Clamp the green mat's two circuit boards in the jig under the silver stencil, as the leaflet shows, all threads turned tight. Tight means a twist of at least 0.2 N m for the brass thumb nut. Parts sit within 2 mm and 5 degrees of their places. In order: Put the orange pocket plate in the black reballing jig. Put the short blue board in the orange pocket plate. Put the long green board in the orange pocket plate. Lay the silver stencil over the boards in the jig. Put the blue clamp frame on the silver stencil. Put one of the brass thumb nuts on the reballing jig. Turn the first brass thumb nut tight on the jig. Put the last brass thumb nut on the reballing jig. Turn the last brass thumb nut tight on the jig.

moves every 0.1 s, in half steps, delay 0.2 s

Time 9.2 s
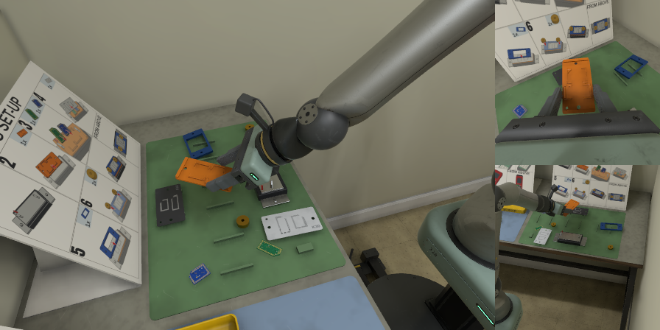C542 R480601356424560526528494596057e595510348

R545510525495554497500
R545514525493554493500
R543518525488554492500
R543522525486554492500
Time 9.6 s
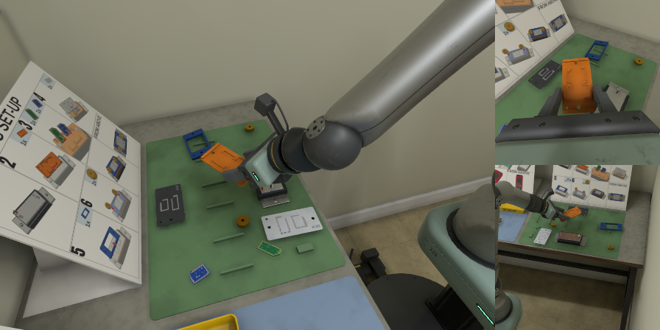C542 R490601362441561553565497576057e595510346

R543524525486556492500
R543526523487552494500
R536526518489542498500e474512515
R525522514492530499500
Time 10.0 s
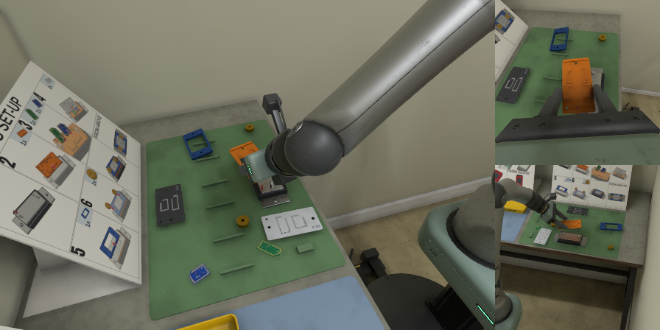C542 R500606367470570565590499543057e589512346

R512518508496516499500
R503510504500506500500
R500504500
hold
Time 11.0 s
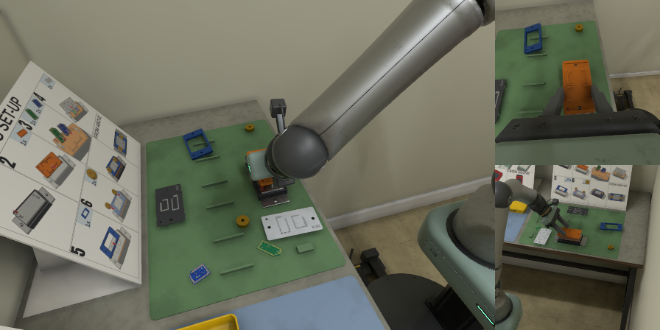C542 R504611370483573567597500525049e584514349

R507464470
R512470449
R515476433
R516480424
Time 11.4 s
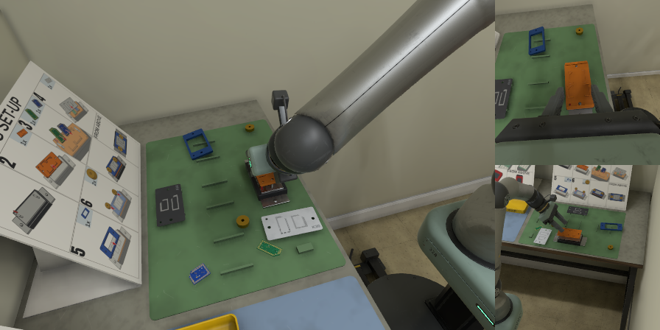C542 R505605366483573566597500525049e588512347

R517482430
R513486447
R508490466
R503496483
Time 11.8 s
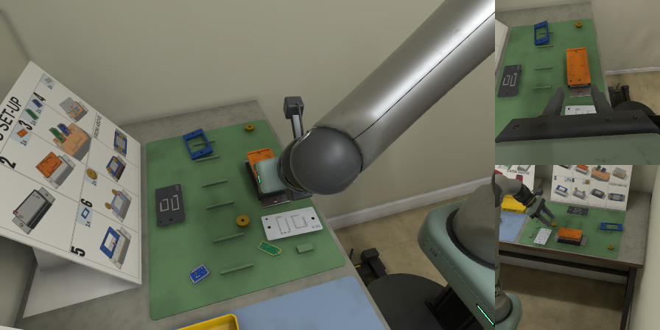C542 R509600351483573567597500525049e590511343

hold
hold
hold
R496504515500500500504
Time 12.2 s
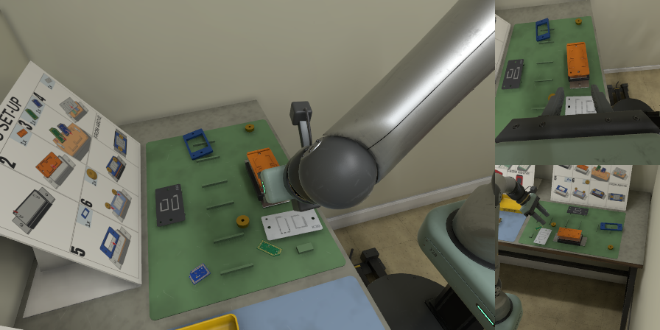C542 R510599346483573567597500525049e590511342

R493508532498500498515
R487514557494500499500
R483518578492498499504
R481522589491496497500
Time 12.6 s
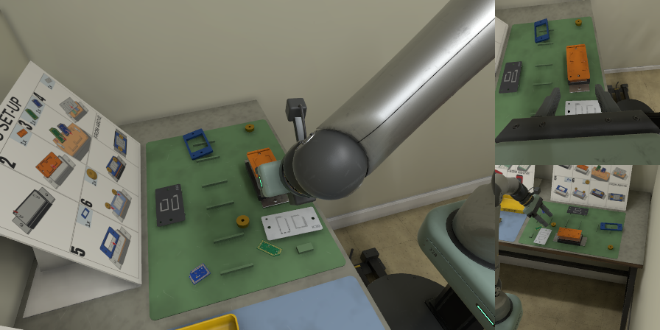C542 R509600351484574565597500525064e590511342

R482520582491498497500
R488514559
R494508534498498500500
R496504515
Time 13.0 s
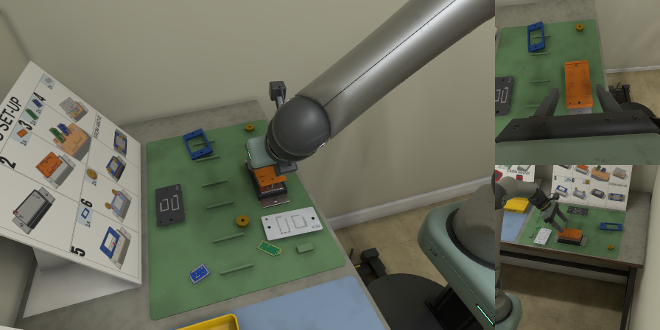C542 R505604369484578560597500526068e590512347

hold
hold
hold
R499506504
R497514509
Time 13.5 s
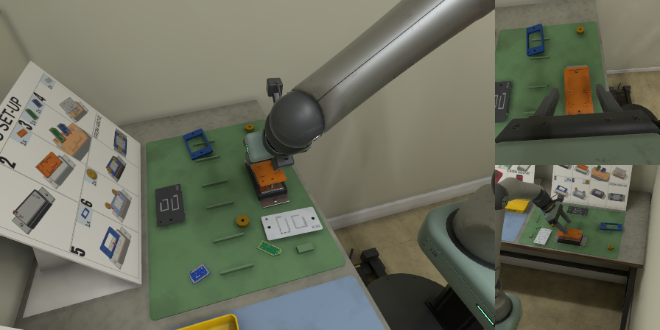C542 R504605372483578560596500527068e590512348

R496522513
R494528515
R496524511e484506515
R499518504
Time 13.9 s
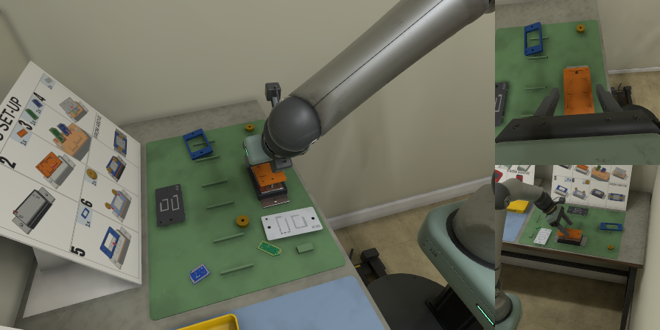C542 R503609374483578560596500527068e588512349

R502510502498500500500
R500506500
R500502500
hold
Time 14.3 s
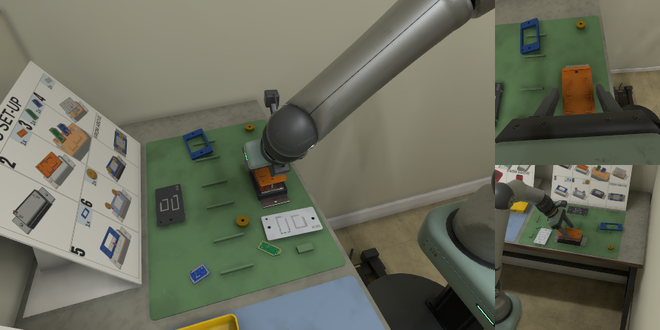C542 R503612375483579559596500527068e586513351

R502498500500500500481
hold
R500500500
hold
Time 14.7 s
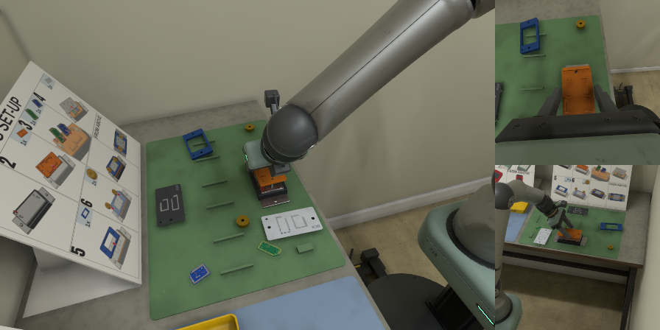C542 R503612375483579559596500527057e586513351

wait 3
R500498500
R500496500
R498494502502502500500
hold
R498498502502502500500
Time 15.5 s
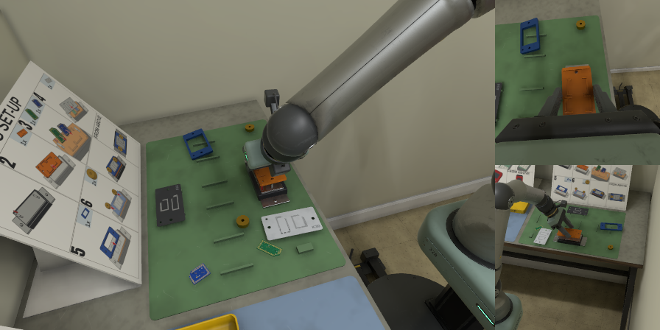C542 R503612375483579559596500527057e586513351

hold
R498498500500502500500
hold
R500500500
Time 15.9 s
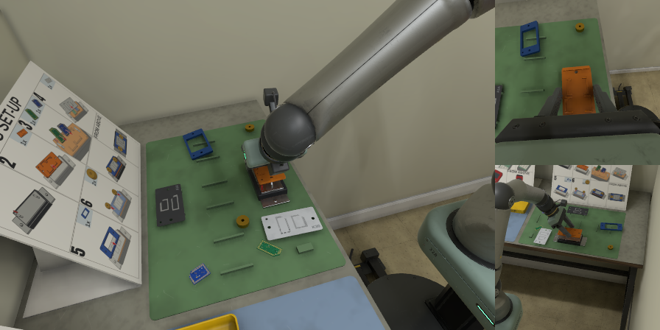C542 R503611376484578561597500525057e585514351

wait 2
R500502500
R500504500498500500500
R502504500
R502506500498500498500
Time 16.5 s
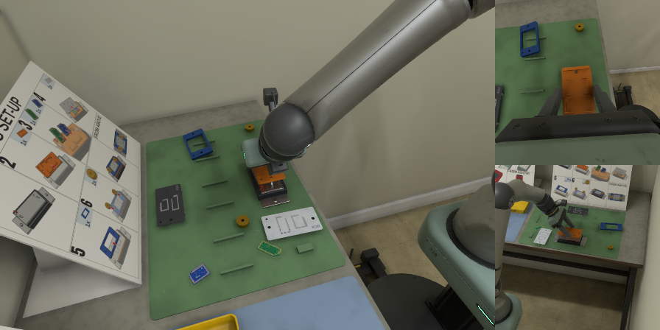C542 R503611376485578561597500525057e585514351

R500508500
R498512500
R500516500
R500520500
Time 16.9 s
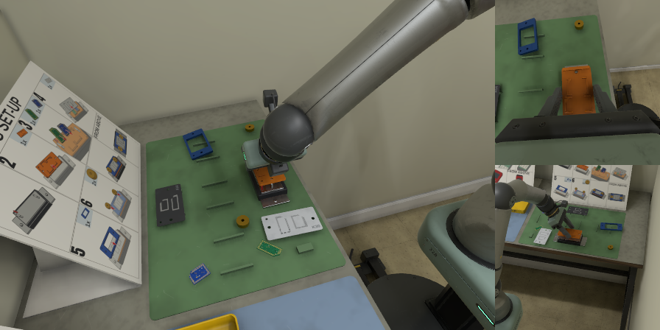C542 R503613376485579559597499525057e584514352

R500518500
R500516500
R502510500
R500506500
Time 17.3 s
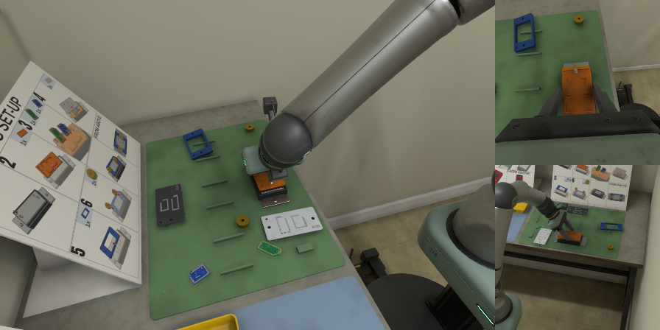C542 R503617376485579559597500525057e582515352

hold
hold
R500502500500498500510
hold
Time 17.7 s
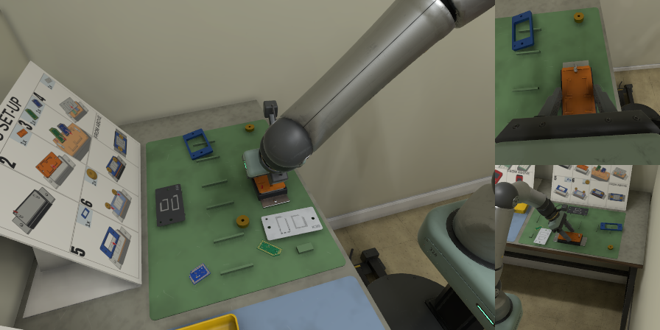C542 R503618376485579560597500525057e581515352

hold
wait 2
R500498500
R500496500
hold
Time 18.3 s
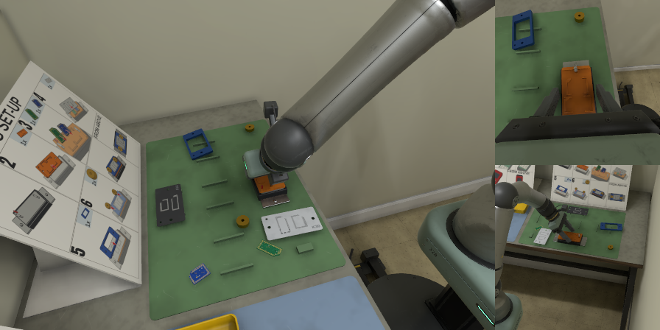C542 R503618376485579559597500525067e581515352

hold
hold
R500492500
R500482498500500500497
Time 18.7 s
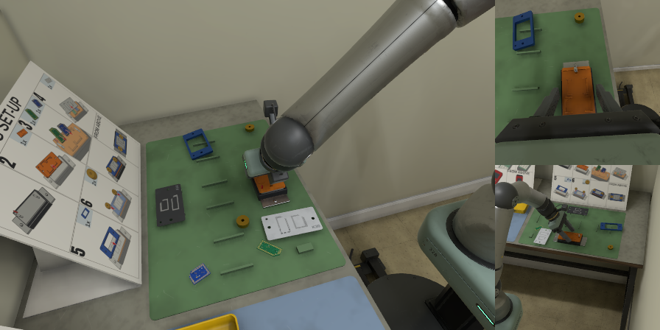C542 R503618376485579559597500525067e582515352

R494468489500490500500
R488460478502478502500
R481464461505462503495
R473474446507448503489
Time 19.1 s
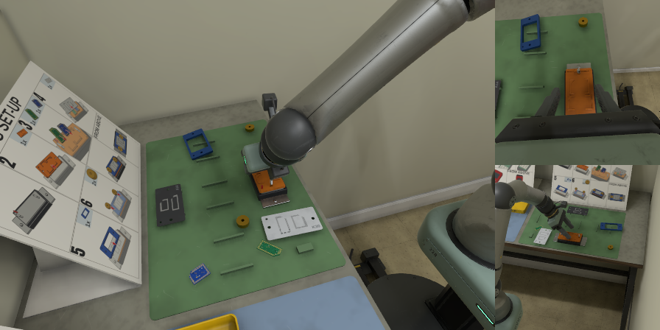C542 R502613374481579559595500531064e584514351

R467480439507440505500
R467484439507438505494
R470488440507440507500
R470492440506442509494
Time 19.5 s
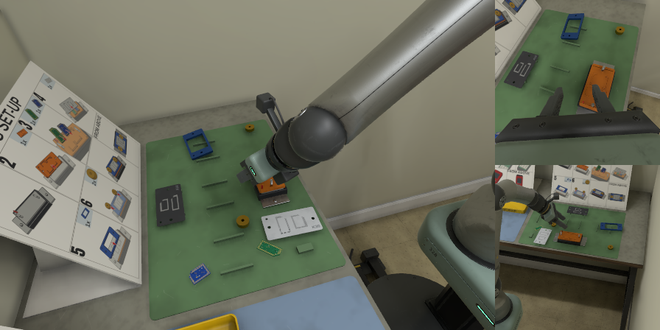C542 R496607362456575550575500566047e593511347

R470496442503442508500
R468498443503442508496
R468500443501442508500
R470502442499442508500
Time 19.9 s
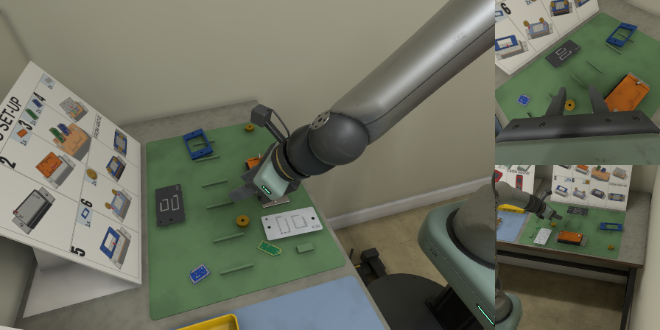C542 R489605349434570528538500592037e598509345

R471506446499446504500e481506532
R473510448500448500500e471514558
R471508450500446498500e464518565
R471510446499444494500e455522556
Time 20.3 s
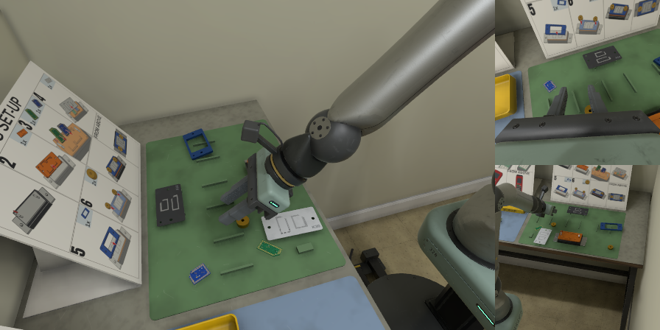C542 R482607336426567497496500600037e596510348

R468518445501446492500e444526538
R469526448504448489500e437530521
R476524457504458489500
R485518474503474493500
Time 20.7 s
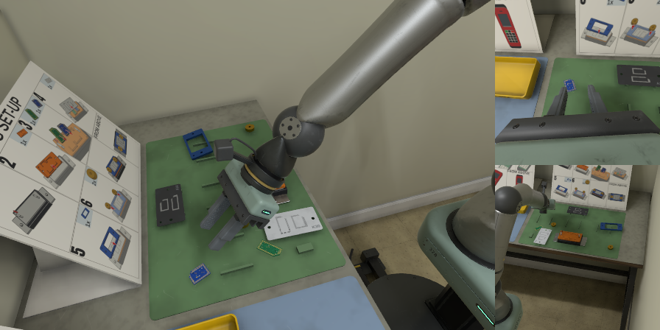C542 R476610324437571469455500589037e586515359

R492508487502488498500
hold
hold
hold
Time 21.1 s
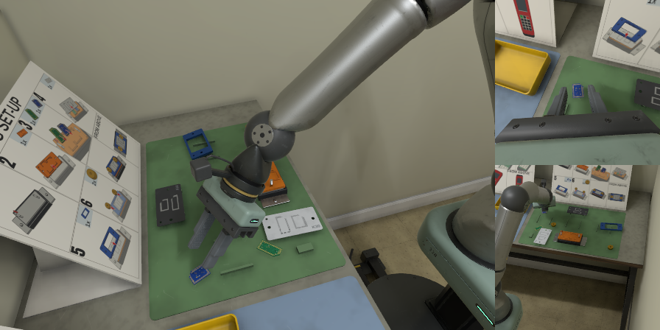C542 R473614319447575460440500580037e577519360

R495510497
R490520491
R486530488
R484534487
R488532490
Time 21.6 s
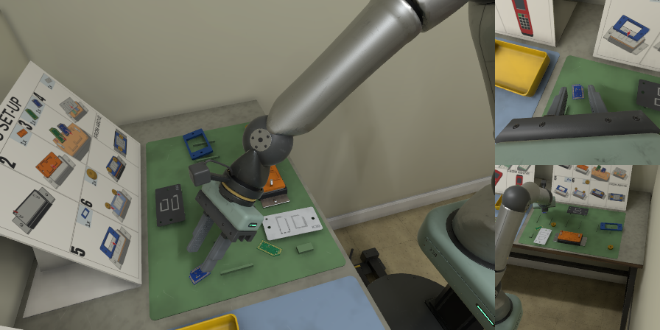C542 R472616318447575460440500580037e575520360

R495524497
R500514500
hold
R500502500500498500500
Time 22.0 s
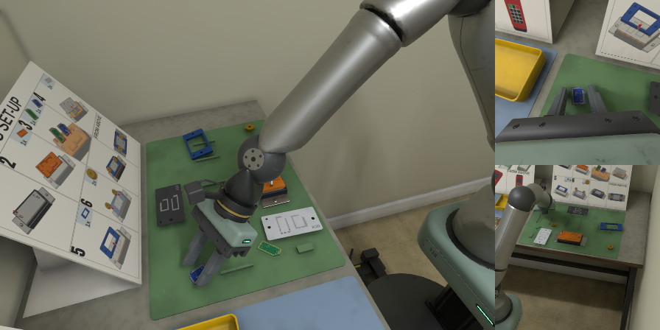C542 R470623316447575461441500580037e569524362

R500502500500498500496
hold
hold
R500502502500500500496
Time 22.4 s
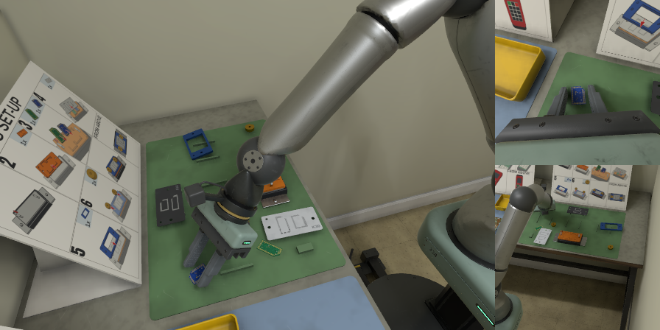C542 R470623316447575460440500580037e569524363

hold
R500502500500500500496
hold
R500502500500502500496
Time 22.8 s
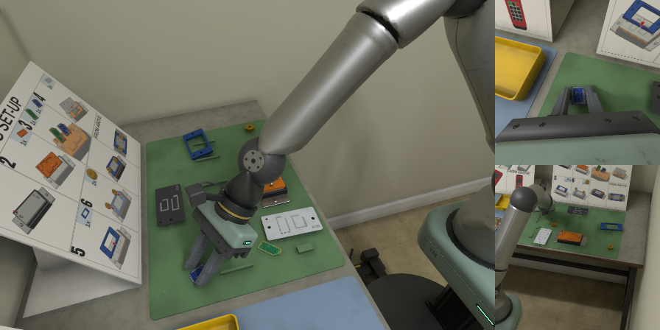C542 R470623316447574460440500580029e569524363

hold
R500502500502500498496
hold
R500502500500500500500
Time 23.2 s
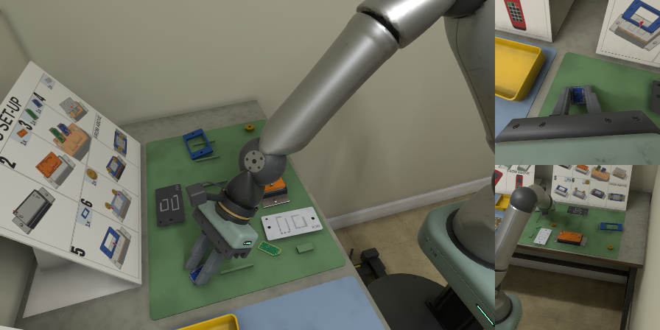C542 R470623316446574460440500580025e569524363

hold
hold
R500498500
R500490500
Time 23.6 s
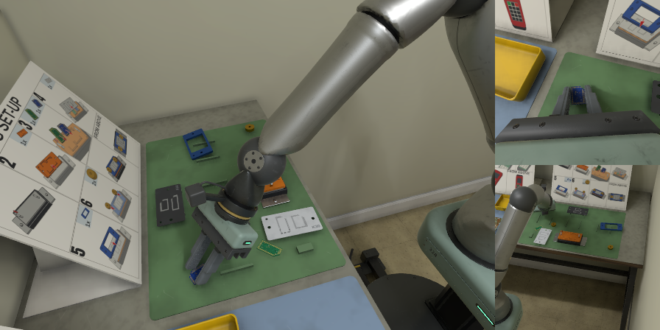C542 R470623316447575460440500580025e569524363

R501474504
R504458511500502500500
R515444530500506500500
R527440550500508500500
